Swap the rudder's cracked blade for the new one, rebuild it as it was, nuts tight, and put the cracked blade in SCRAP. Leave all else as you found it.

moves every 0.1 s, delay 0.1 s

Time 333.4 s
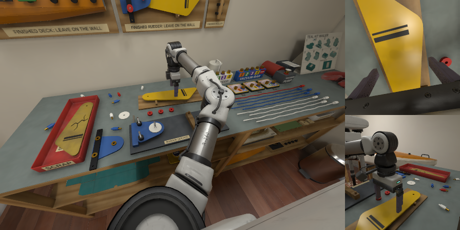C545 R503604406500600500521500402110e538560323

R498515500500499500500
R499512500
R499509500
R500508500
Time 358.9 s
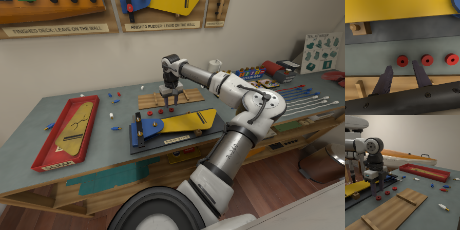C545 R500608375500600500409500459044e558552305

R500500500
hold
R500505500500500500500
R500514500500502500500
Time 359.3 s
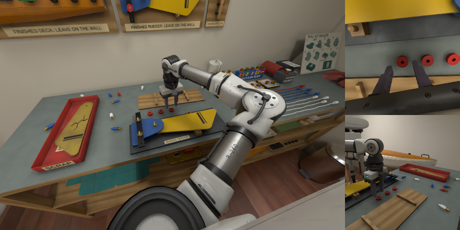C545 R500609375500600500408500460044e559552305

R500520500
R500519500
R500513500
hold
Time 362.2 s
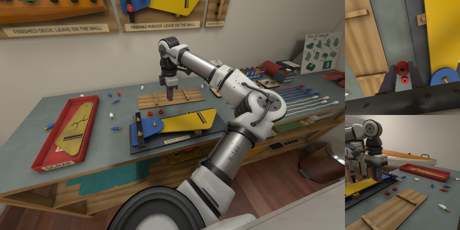C545 R497591370500600500536500407027e559552305

R486495472500447500500e505500495
R485498470499447500500e505501495
R486499470499448500500e504496493
R485498469500448500500e504501496
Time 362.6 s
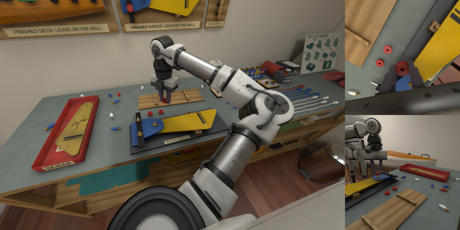C545 R491588357500600500595500467027e561550302

R485498469500448500500e503496495
R485499469499447500500e502498497
R485499470499448500500e500505502
R486499473499453500500
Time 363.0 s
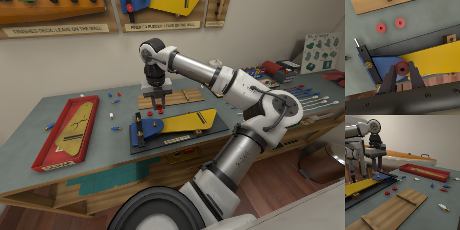C545 R486588346500600500595500532027e562549300

R489499477500461500500
R494499486500477500500
R498500495500491500500
hold
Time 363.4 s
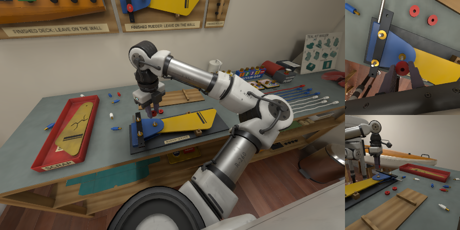C545 R481587336500600500564500577027e562554303

hold
R500508500500496500500
R500517500500491500500
R500521500500489500500
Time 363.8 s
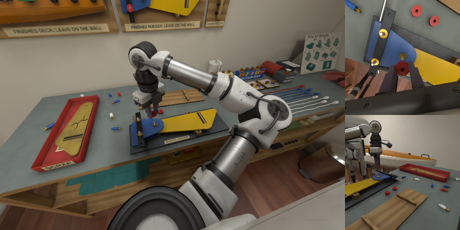C545 R481590336500600500559500581027e562557303

R500520501500490500500
R500517500500494500500
R500514500
R501512500
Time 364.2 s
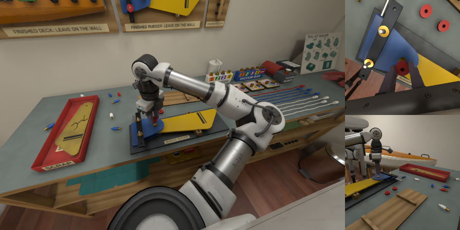C545 R481597336500600500550500587027e563562304

R501511500500504500500
R500507500500523500500
R500503500500545499500e501482494
R500502500500557500500
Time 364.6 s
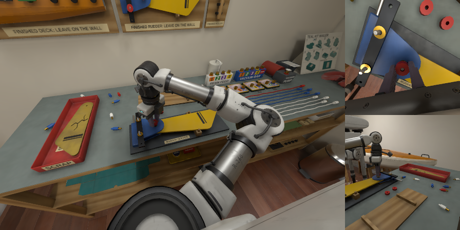C545 R481601336500600500560500580027e564563303

R500502500500559500500
R500502500500559500500
R500501500500559500500e498474490
R500501500500559500500
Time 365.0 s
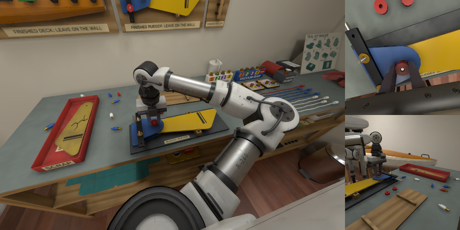C545 R481601336500600500600500510027e564554300

R500501500500559500500e498484494
R500501500500559500500e499493498
R500501500500559500500e500499500
R500501500500559500500e499498500
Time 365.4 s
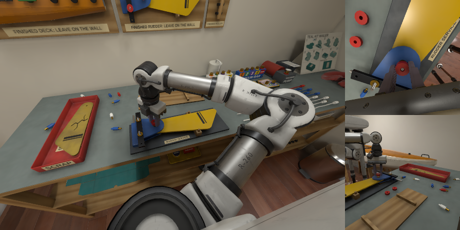C545 R481601336500600500573500432027e563546297

R500501501500559500500e500504502
R500501501500559500500e501499499
R500501501500559500500e500502501
R500501500500559500500e500496498
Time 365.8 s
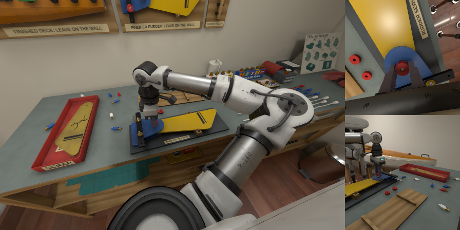C545 R481601336500600500497500400027e563546297

R500501500500559500500e501502500
R500501500500559500500e500500500
R500501500500559500500e502504501
R500501500500559500500e500498499
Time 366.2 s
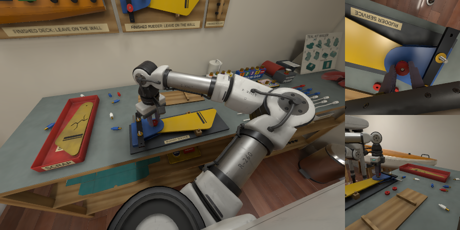C545 R481601336500600500423500436027e563546297

R500501501500559500500e501502500
R500501501501559500500e500498499
R500501500501559500500e501501500
R500501500500559500500e501501500
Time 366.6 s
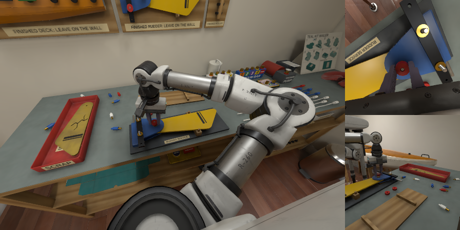C545 R481601336500600500404500527027e563546297

R500501500500559500500e501502500
R500501500501559500500e500500500
R500501500500559500500e500500500
R500501500500559500500
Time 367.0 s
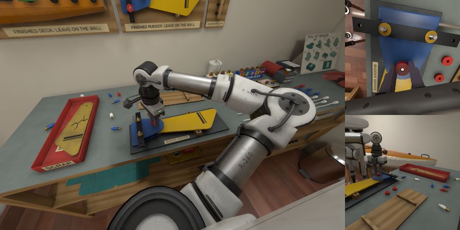C545 R481601336500600500447500585027e563546297

R500501500500555500511e496481492
R500501501500536500500
R500501501500515500500
hold
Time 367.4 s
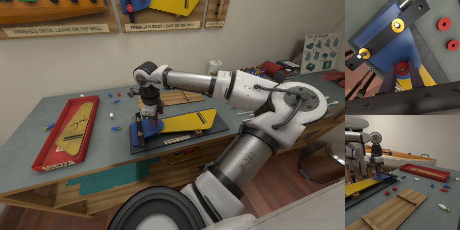C545 R481601336500600499517501599027e562541295

R500500500
hold
hold
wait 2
R500500500500476500500
